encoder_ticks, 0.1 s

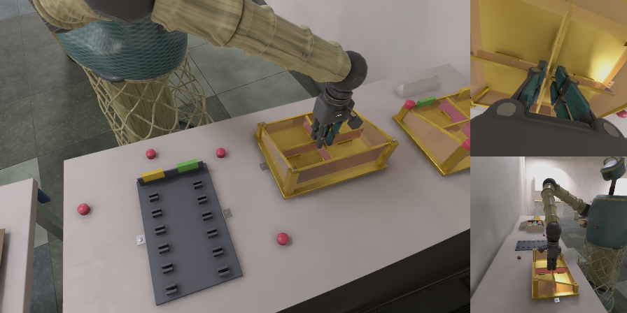R joints 118 9 48 91 -57 -57 90, 767 67 73, 0 0 -100, -49 -87 0, 19. Torso joints 653. Base. Camera 953 -491 736, -40 42 -82, 74 68 -1
3387,2153,2591,3081,1396,1398,3075,19,653,0,0,2048

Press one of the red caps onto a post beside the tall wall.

3414,2172,2599,3100,1406,1381,3070,19,653,0,0,2048
